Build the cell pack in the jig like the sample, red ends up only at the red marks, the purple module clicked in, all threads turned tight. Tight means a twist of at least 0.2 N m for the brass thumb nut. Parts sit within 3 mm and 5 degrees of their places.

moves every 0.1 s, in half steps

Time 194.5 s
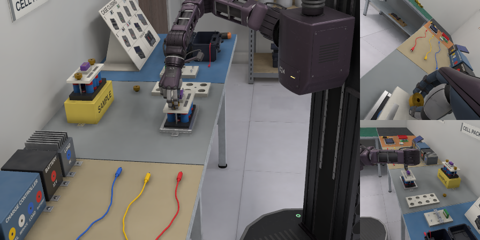C527 R484668606501600500465500406019t511523604i520554605m505554606r492534550l482533545e513605688

R502500499502592501500
R502500499502600501500
R503498497501612502500r500501498l500501499
R503498497499618502500e445488427
R504500495500622500500e437442385
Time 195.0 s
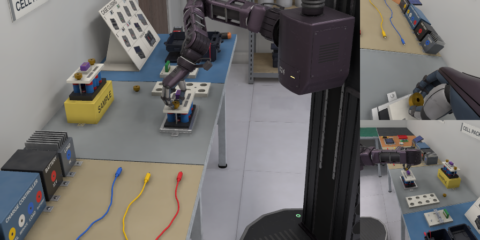C527 R483668607501600499406501466019t512523604i520554605m505554606r492534548l482534543e506606681

R504500495502622499500e447384346
R503500497504622501500r499501499e468364323
R502498499506622502500e492384326
R502498501506624500500e510410338
R502498501504626499500e522432354
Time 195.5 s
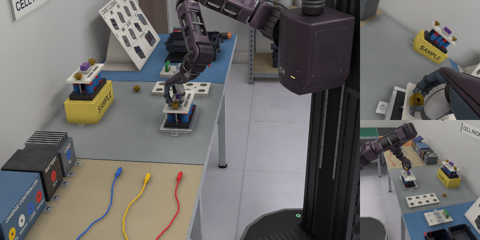C527 R483668607501600499422501563019t512523604i521554605m504555606r491535547l482535543e500581643

R502498499502618501500e519462391
R503498497502580501500
hold
R501498498502508501500i497486495m500487494r500501500
hold
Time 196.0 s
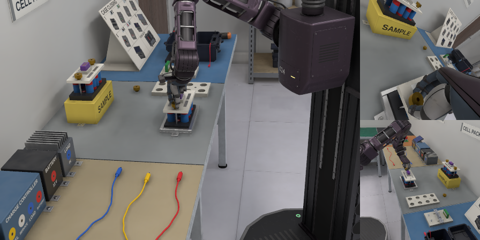C527 R483668607500600499467501595019t513523604i521554606m504554606r491536547l482535543e502576630

hold
hold
R503498497500496500500t502511497i499493498m500493498
R503498497500486500500t500501500i501500500m500500501
R501498498500452500500t500498500i500502500m500502500
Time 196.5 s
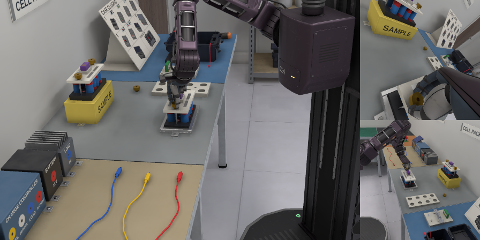C527 R484668607500600499465501594020t513523605i520556606m504555606r491536547l482535543e502576630

R501498498502414501500t500496500i500504500m500504500
R501498498502392501500t499492500i499507500m500508499r500500501l500500501e506490556
R502500499500386500500m501507499r500500503l500499503e501506586
R502500499500388500500t499497500i500503500m501504499r500499503e497524614
R502498499500384500500r500498506l501499504e501540634
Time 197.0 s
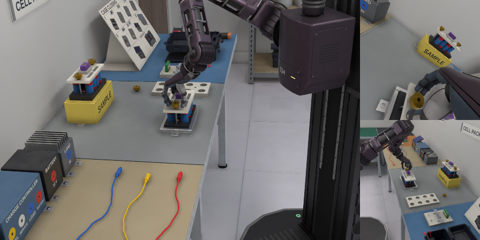C527 R483668606501600500407501537035t513515605i520563606m505563605r491536549l482534545e503576645

R502498499499386502500t500501500m500499500l500500503e512554646
R502498499499388502500r500500503e526562648
R502500499500388500500r500500502e538566637
R500500500500388500500l500500501
R500500500498400499500
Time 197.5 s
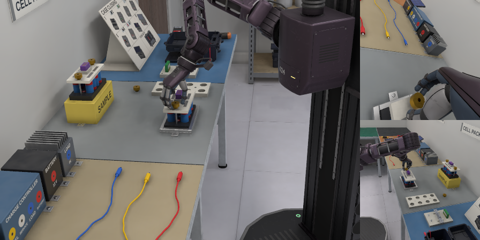C527 R484668606501600501416501445034t512516605i520562606m505562605r492534554l481534548e509589677

R500498500498412499500r500500501
R499498498498422499500
R499498498499428502500e505520516
R499500498499430502500e499538516
R501500498499432502500e495554515
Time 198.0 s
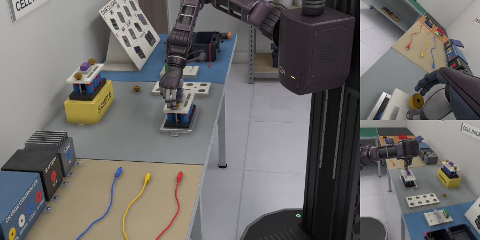C527 R484668606500600501467501405034t512516605i520562606m505562605r492534555l481534549e512596684

R502500501500422500500e489566509
R502500501500406500500
R502498499498392499500
R503498497498388499500
R503498497498386499500
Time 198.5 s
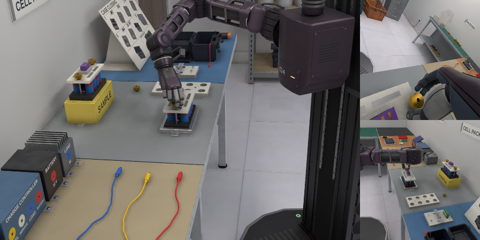C527 R484668607500600500543500410034t512516605i520562606m505562605r492534555l481534549e505607680

R503500497500384500500e451506420
R503500497500388500500e457484414
R503500497500394500500e464440397
R502498499500410500500e479410391
R499496502499446502500e492428424
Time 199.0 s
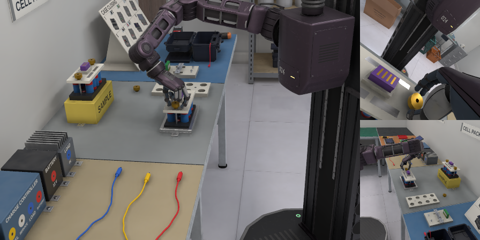C527 R484668606501600500597499478034t512516605i520562606m505562605r492534555l481534549e496599657

hold
hold
hold
Rt500502500i500497500m500499500l501499501
Rt500506500i500493500m500495500
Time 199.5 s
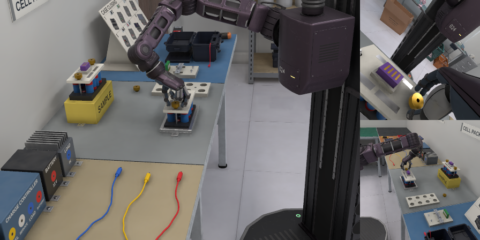C527 R484668607501600499599499487033t512516605i520562606m505562605r492534555l482534549e496595653

R503498497502502501500
R502500499502504501500t500505500i500493500m500495500
R502500499500506500500t500500499i500493500m500495500e501506509
R502500499500514500500i500497500m500495500e502514520
R502498499500526500500i499499499m500495500
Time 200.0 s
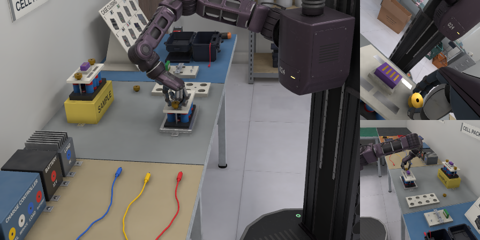C527 R484668606501600500598499482023t512519604i521554606m505555605r492534555l482533550e496596655

R501500498500562500500m500495500e514528565
R501500498499596502500t501508499i499492498m500497498r500500499e526548600
R502500501500618500500t502516497i499488497m500494497r500500497l500500498e542552617
R501498502500624500500t503523494i498485496m500491495e552538610
R502498501500620500500m500490495l501500498
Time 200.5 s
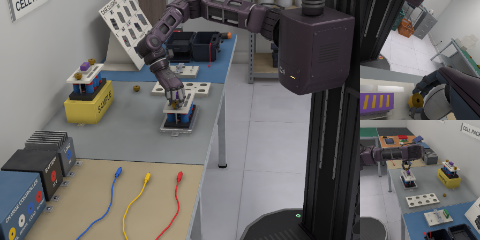C527 R484668606500600500559500419019t511521604i521552606m505554605r492534553l482533549e503605675

R502500499500614500500m499489495r500500498l501500498e549508572
R502500499499604502500i497486495m499489495r500500498
R502500499499594502500t506521493r500500498l500500498
R502500499500588500500e525498528
R504500499500586500500r500500498l500500498e518520524
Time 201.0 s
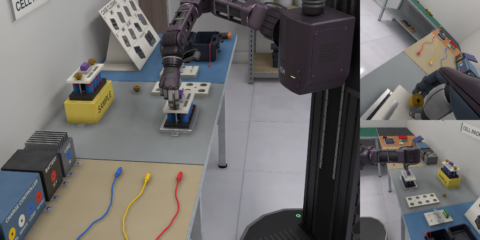C527 R483668606500600501478501402018t510522604i521552606m505553605r492534551l482533546e512604687

R504500499500588500500
R502500499499592502500
R502500499499600502500t506520493r500501498l500501499
R502498499499610502500
R503498497500618500500e444484422
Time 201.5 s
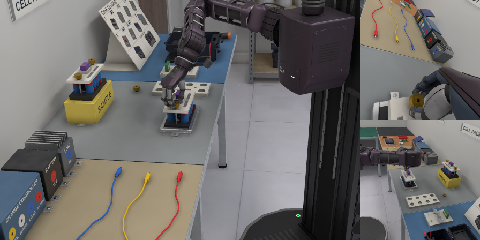C527 R483668607501600500415501448018t511522604i521552606m505554605r492535548l482534544e509608685

R506500495500622500500e436436386
R506500495502622501500t506520494r500501499l500501499e445380343
R505498497504624501500e467364321
R502498499504626499500e492382322
R504498499504626499500e512408338
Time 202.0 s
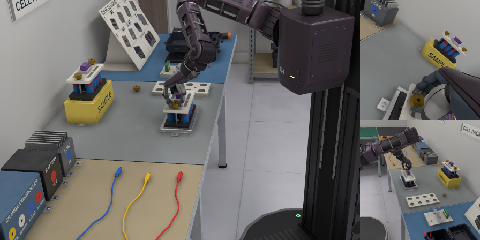C527 R483668607501600499411502546018t511523604i521553606m504554605r492536547l482535543e499585651

R504498499504624501500e524432355
R503498497504616501500e518464393
R503498497502578501500
R503498497500536500500
R503498497
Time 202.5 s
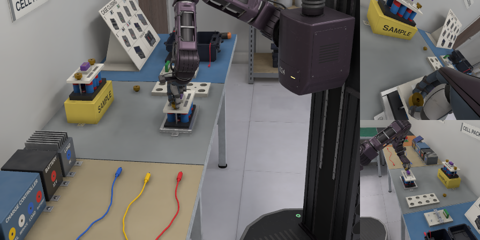C527 R483668607500600500467500594019t512522604i521553606m504554605r492536547l482535543e502577630

hold
hold
R501498496500496500500t503510498i498492498m500495498
R501498496500486500500t500499500i500499500m500499500
R501498496500452500500t500498500i500502500m500502500
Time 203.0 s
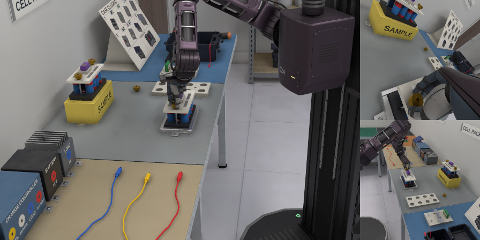C527 R483668607500600499462501592021t513521604i521554607m504555606r492536547l482535543e502576630

R501500496500414500500t500496500i500504500m500504500
R501498496500392500500t500493500i500511499m500508500r500500501l500500501e506488554
R503498497502386501500t500494500i499510498m501508499r500499504l500499503e500504584
R502498499502386501500t500498500i499505499m501505500r500499503e498524610
R502500499500386500500m501501500r500499505l501498504e501540634
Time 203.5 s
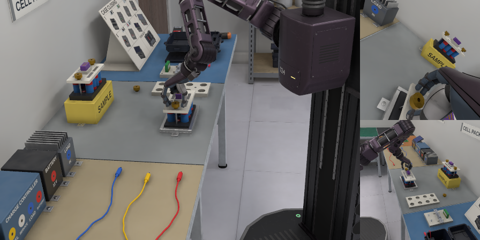C527 R483668606501600500404501527036t512515604i520564605m505564605r492535550l482534546e503576645

R502498499498386501500i500498500r500499504l500500503e514550646
R502498499498388501500r500499504e526560646
R502500499499386502500i500499500l500500501e538566637
R502500501500388500500l501499502
R500500500500400500500r500500501
